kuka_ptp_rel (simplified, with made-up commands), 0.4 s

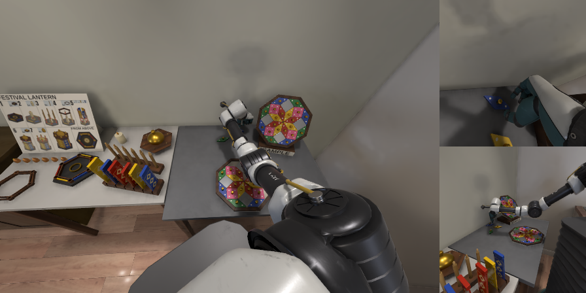R joints 41 23 50 -16 -70 61, 568 -547 827, 1 -3 -100, 34 -94 3, 17, tips 15 24 124, 15 70 126, 6 43 74, -10 40 66, -21 39 60. Torso joints 338. Base. Camera 78 -48 1435, 53 -37 -76, -55 -84 2

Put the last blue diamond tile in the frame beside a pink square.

PTP_REL {A1 3.97, A2 -1.44, A3 -6.58, A4 -2.32, A5 2.81, A6 0.73}
